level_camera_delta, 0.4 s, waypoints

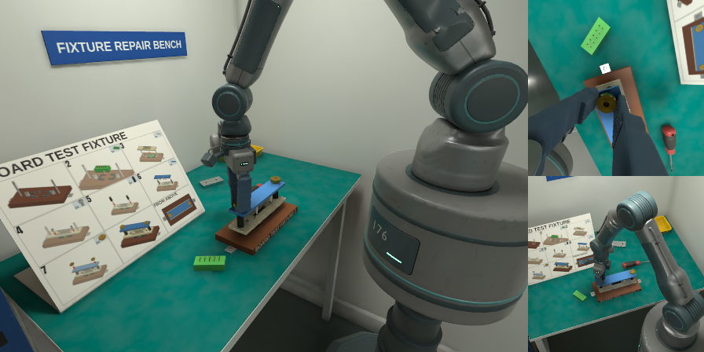R -65 373 635, 0 100 -1, -38 1 92, 29. Base. Camera 483, 0 43 90, 100 0 0

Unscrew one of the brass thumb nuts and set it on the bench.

R492500489500398502497 B500500500
